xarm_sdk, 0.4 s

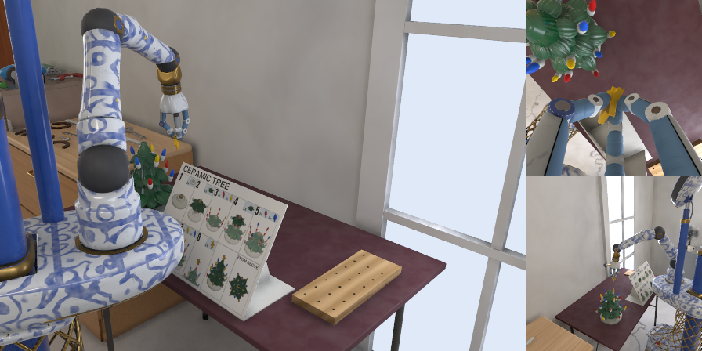R 336 459 1043, 10 12 -99, 80 -60 1, 1, tips 0 -13 146, 5 4 145, -5 4 145. Base. Camera -26 -1046 1514, 38 85 -37, 92 -40 1
arm.set_servo_cartesian([335.9, 458.9, 1043.3, 179.5, -9.3, 53.2])
arm.set_gripper_position(8)
arm.move_thumb(0.0, -13.2, 145.7)
arm.move_index(4.7, 4.3, 144.8)
arm.move_middle(-4.7, 4.2, 145.2)
base.move(0.0, 0.0, 0.0)

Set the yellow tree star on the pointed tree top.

arm.set_servo_cartesian([271.0, 532.5, 1063.8, 179.9, -10.0, 56.9])
arm.set_gripper_position(215)
arm.move_thumb(0.0, 15.7, 125.8)
arm.move_index(-26.6, -15.8, 113.7)
arm.move_middle(27.6, -15.9, 113.2)
base.move(0.1, 0.0, 0.0)
